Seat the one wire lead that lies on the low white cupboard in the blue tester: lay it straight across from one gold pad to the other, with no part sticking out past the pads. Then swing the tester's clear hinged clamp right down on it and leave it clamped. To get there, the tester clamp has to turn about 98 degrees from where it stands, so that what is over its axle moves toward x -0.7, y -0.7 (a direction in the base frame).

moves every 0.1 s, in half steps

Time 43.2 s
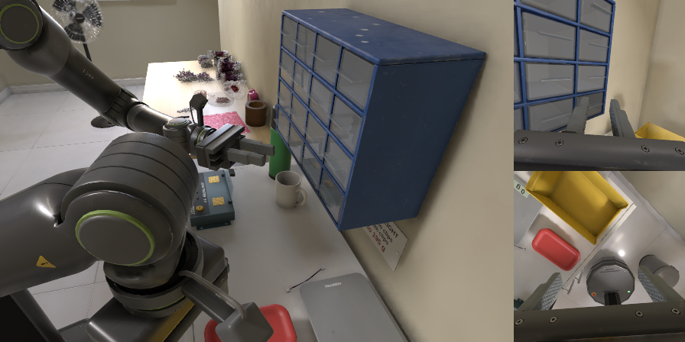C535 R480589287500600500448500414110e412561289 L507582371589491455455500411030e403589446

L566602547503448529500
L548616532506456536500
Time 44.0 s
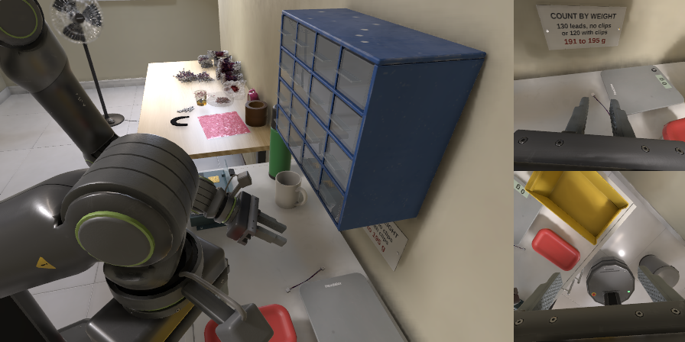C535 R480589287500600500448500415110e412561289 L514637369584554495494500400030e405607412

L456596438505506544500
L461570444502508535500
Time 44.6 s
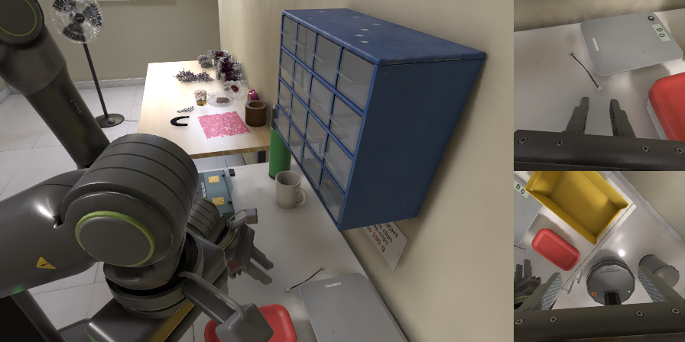C535 R480589287500600500448500415110e412561289 L507652358568573492489500401030e407609400

L497496501500500500500
hold
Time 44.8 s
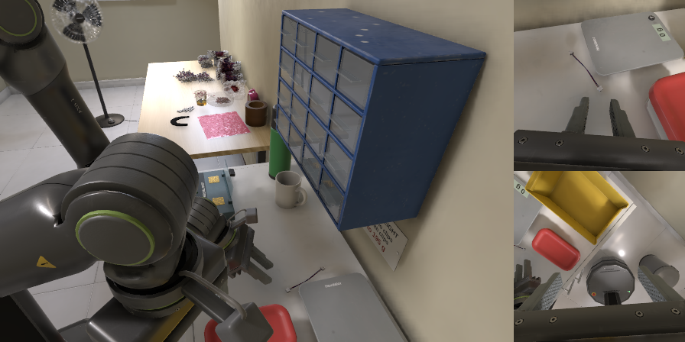C535 R480589287500600500448500414110e412561289 L507652358568573492489500401030e407609400

L501500498
L511510498
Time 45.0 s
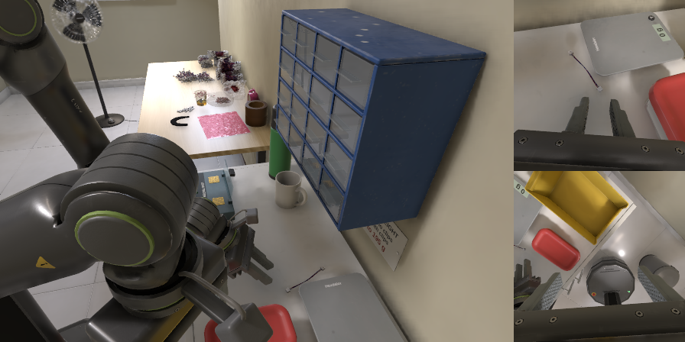C535 R480589287500600500448500414110e412561289 L508652358568573492489500401030e407609400

L526522499
L537532496500502500500
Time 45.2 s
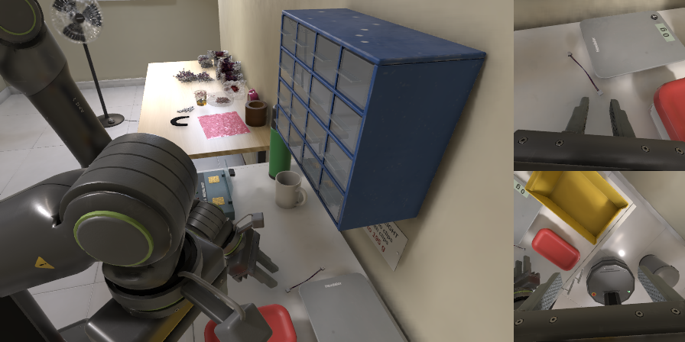C535 R480589287500600500448500415110e412561289 L512656358568573492488500401030e410608399

L542536496
L536532496500502500500
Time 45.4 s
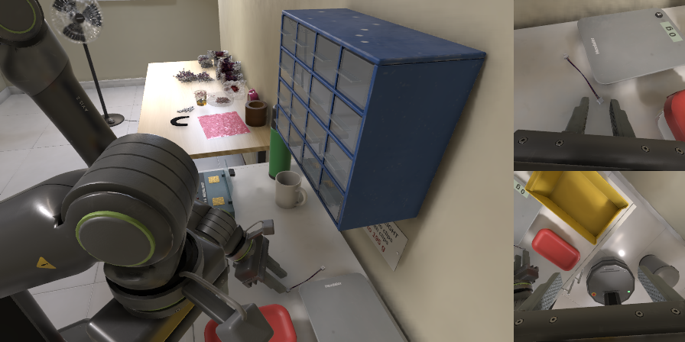C535 R480589287500600500448500415110e412561289 L517660357568573492488500401030e415607397

L522524497
R494498500 L511516498
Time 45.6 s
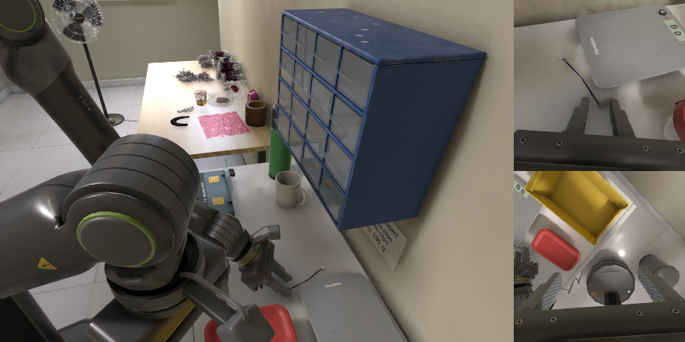C535 R480589287500600500448500415110e411561289 L519663357567573491487500401030e418606396

L505512498
L500508500
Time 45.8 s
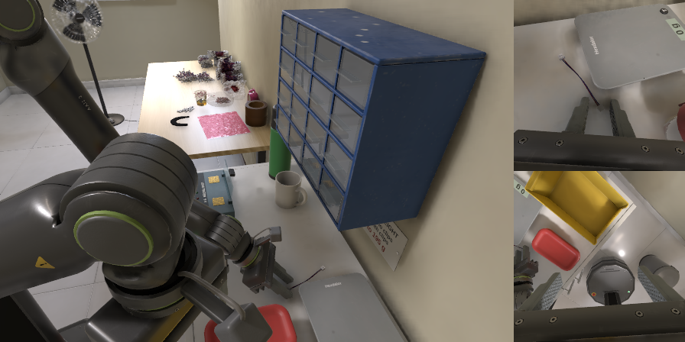C535 R480589287500600500448500415110e411561289 L520664357568573491487500401030e419606395

hold
hold
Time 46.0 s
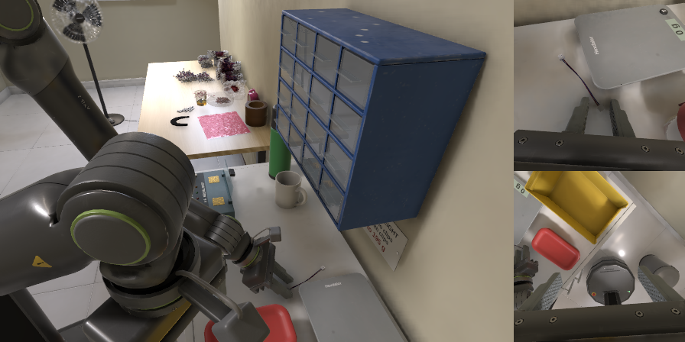C535 R480589287500600500448500414110e411561289 L520664357568573491487500401030e420606395

hold
L500504500500500500470
hold
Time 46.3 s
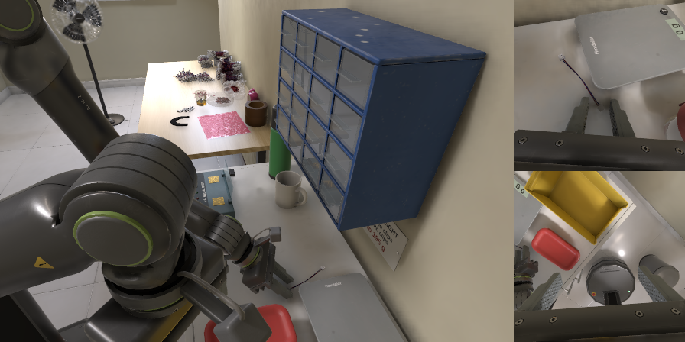C535 R480589287500600500448500414110e412561289 L520664357568573492487501401030e419606395

hold
hold
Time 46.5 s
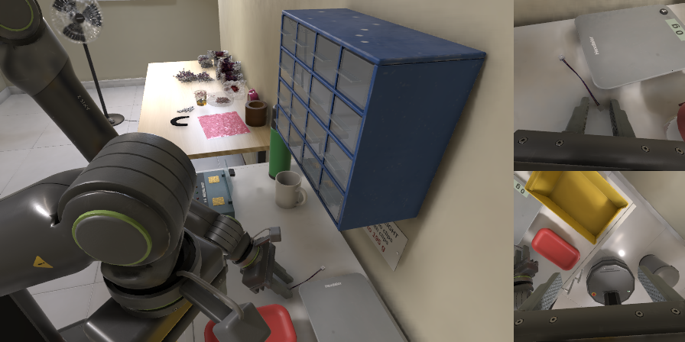C535 R480589287500600500448500414110e412561289 L520664357568573492487501401030e420606395

hold
hold
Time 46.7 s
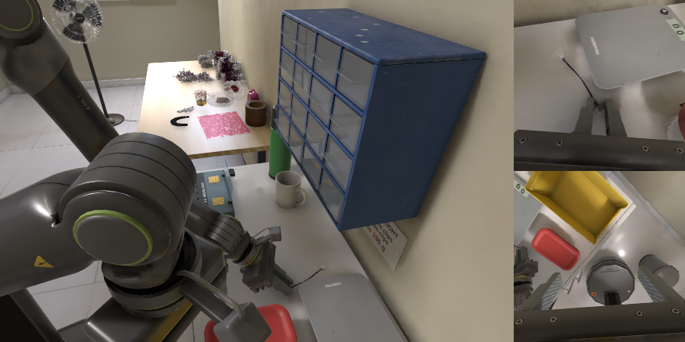C535 R480589287500600500448500414110e412561289 L520664357568573492487501401011e420606395

hold
hold
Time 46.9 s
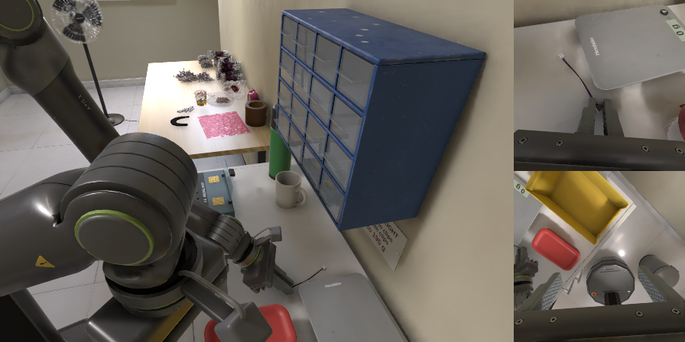C535 R480589287500600500448500414110e412561289 L520664357568573492487501401010e420606395

L496504499499500502500
hold
